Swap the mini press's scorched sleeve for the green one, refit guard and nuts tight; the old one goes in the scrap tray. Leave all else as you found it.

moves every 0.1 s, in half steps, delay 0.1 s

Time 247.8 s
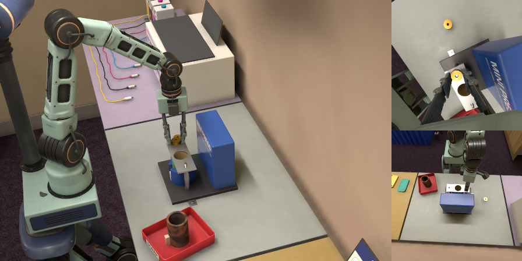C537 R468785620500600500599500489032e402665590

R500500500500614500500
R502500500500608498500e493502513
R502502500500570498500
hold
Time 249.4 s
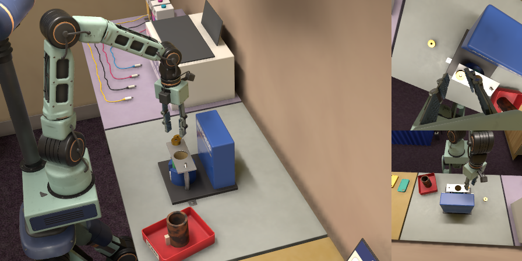C537 R468777631500600500597500474047e400665592

R495500581500392500500
R496502583500390500500
R497508579500390502500
R498514571502390502500
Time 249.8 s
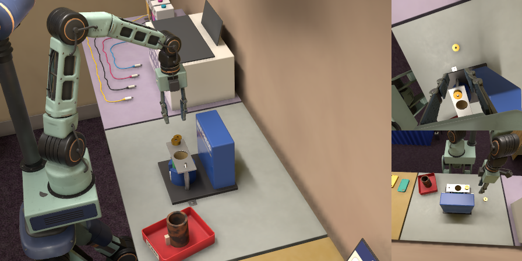C537 R467778646500600499589500545047e404668600

R497524561502390502500
R498536551502390502500
R499546540502390502500e524518529
R499556528502390500500
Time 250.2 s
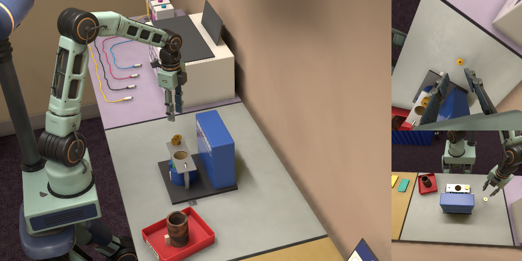C537 R466787659500600500517501599047e409672607

R498566518502390500500
R499576508502390500500
R500572502502402502500
R500558500500422500500
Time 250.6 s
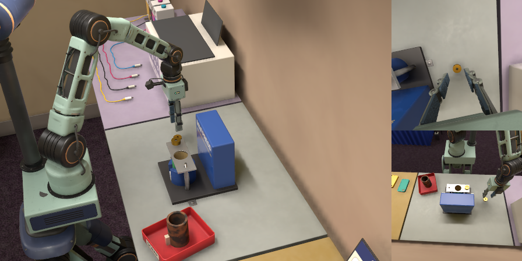C537 R466801661500600500449500586047e417677611

R500534500500452500500
R498516500500478500500
R500502500
hold
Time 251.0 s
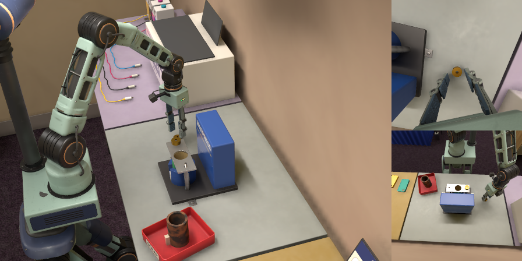C537 R466805661500600500431500573047e420679612

hold
R500516500
R498534502
R498536502
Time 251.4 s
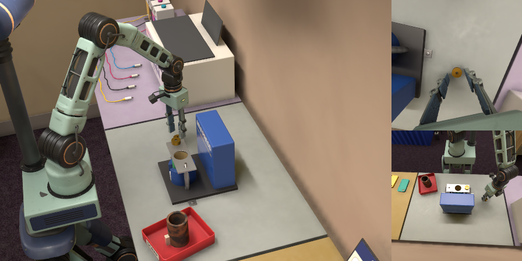C537 R466810661500600499431500573047e421680614

R500528500
R500516500
R500506500502500500460
R500500500502500500460
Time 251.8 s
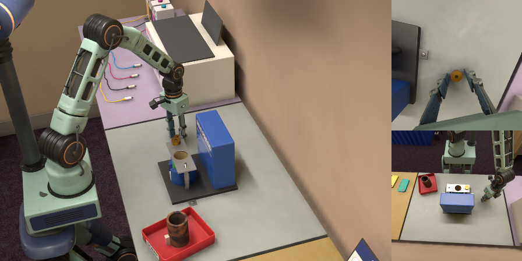C537 R466813661500600500431500573047e423682615

R500498500500500500460
R500500500500500500461
hold
hold
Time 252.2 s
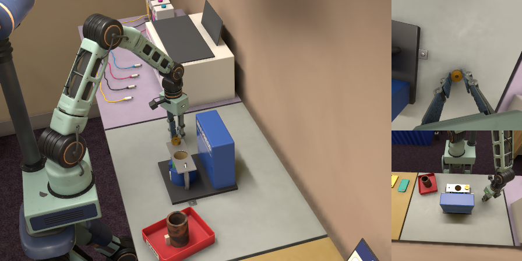C537 R466813661500600500432500573031e423681615

R500496500
R500478500500494500500
R500456500500484500500
R500430500500464500500
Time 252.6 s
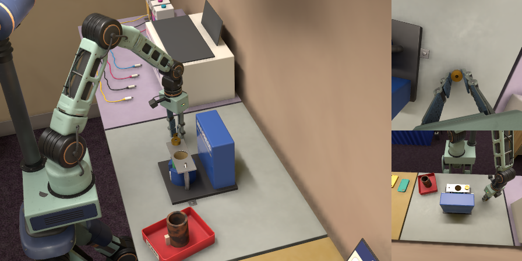C537 R466806661500600501425500566031e421679613

R502410500498446500500
R502400498498436500500
R501400490500432502500
R505410471500426502500
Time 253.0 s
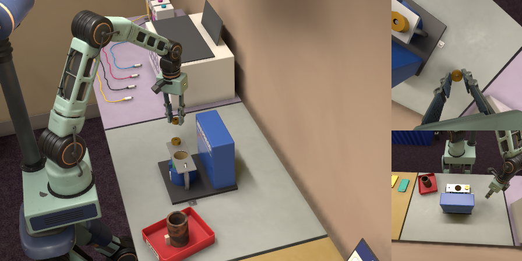C537 R466787660500600500404500530031e416673603

R508422449500420500500
R512448426500420500500
R513470408498422502500
R515488402498430502500
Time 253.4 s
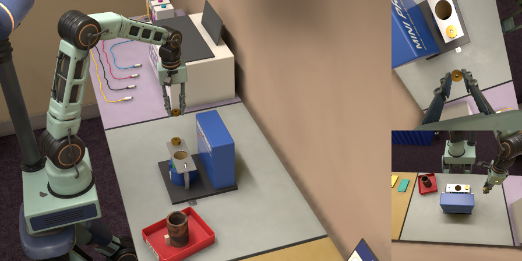C537 R468775645500600501404500471031e410667590

R517496399498434500500
R517500399498434500500
R515500400500436500500
R515500402500436500500
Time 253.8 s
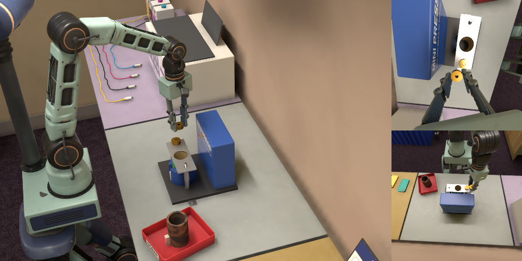C537 R472775623500600501429500429031e405665582

R515500400498436500500
R515500400498436500500
R515500400498434500500
R513504408500438500500
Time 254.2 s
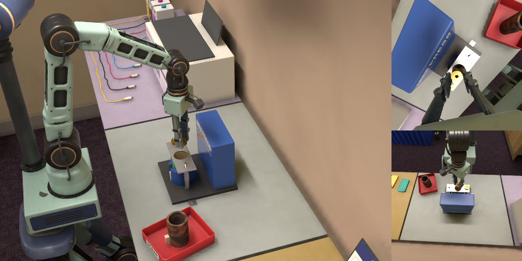C537 R475774601500600500471500404031e401664577

R513512422500446500500
R507520457498468500500
R502526486498486500500
R500520502
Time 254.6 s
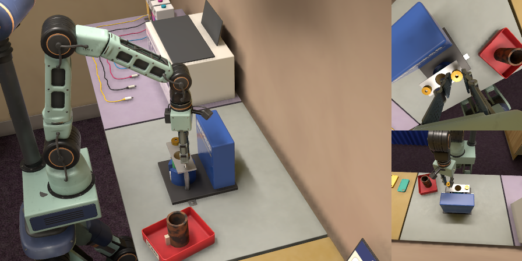C537 R477779590500600500497500400031e403664576

R500506502
hold
hold
R500506502
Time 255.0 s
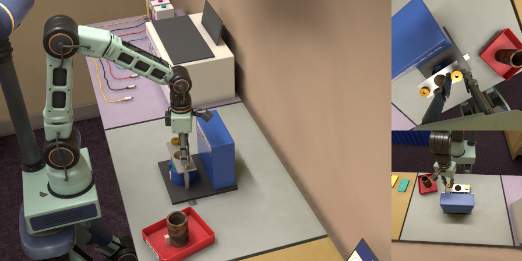C537 R477779590500600500497500400031e403664576

R500510502
R500512500
R500510500
R500506500
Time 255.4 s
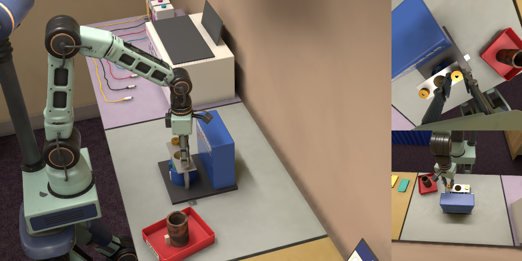C537 R477782590500600500497500400031e405664576

hold
hold
R498504500
R498510500
R500512500
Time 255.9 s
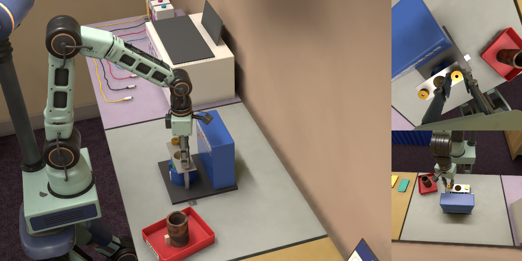C537 R477783590500600500497500400031e405664576

R500510500
hold
R498504500500508500500
R498504500500546500500
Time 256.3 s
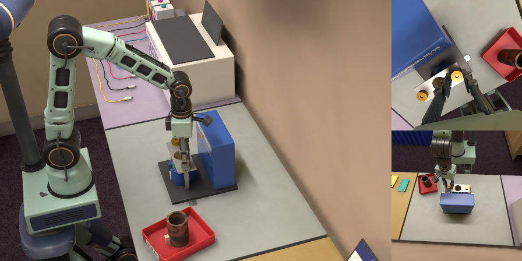C537 R477784590500600500495500400031e406665576

R498504500500588500500
R498504500498608500500
R498504500498612500500
R498504500498612500500
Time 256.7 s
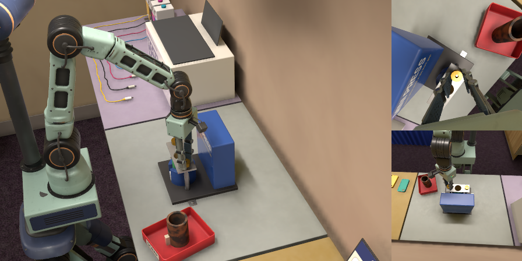C537 R477784590500600500437500422031e406665577

R500504500498610500500
R500504500498612500500
R500504502498614500500
R500504502500614500500
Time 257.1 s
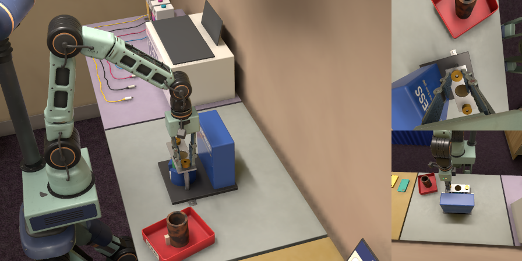C537 R477784590500600500400500505031e406665577

R500504502500610500500
R500504502500612500500
R500504502500612500500
R500504502500612500500
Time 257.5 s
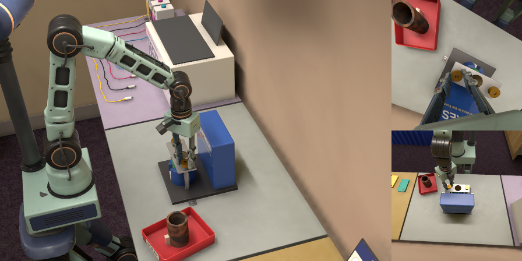C537 R477784590500600500436500577031e406665578

R500504502500612500500
R500504502498612500500
R500504502498612500500
R500504500498614500500
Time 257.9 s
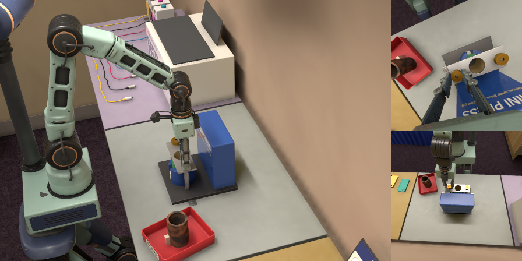C537 R477784590500600500504500600031e406665579

R500504500498612500500
R500504500498612500500
R500504500498612500500
R500504500498614500500
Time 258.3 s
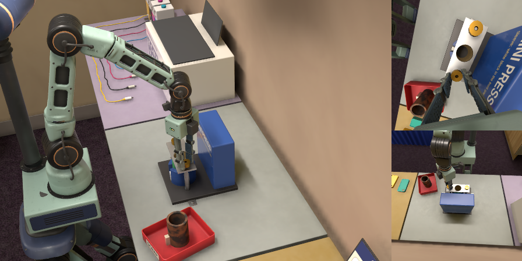C537 R477784590500600501577499564031e405665579

R500504500498614500500
R500504500498612500500
R500504500498612500500
R500504500498612500500
